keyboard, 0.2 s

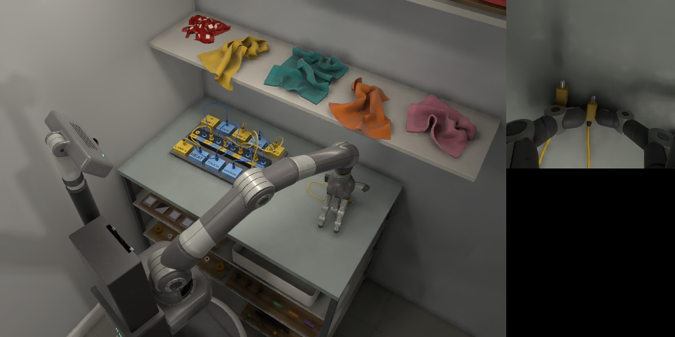R 346 1378 1045, 9 99 -6, -46 -1 -89, 11, tips 0 -19 158, 30 125 157, 0 16 160, -30 125 157. Base. Camera 1381, 0 74 67, 100 0 0

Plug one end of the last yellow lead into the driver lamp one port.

> f1 x11 thumb 0 2 0 middle 0 -4 0
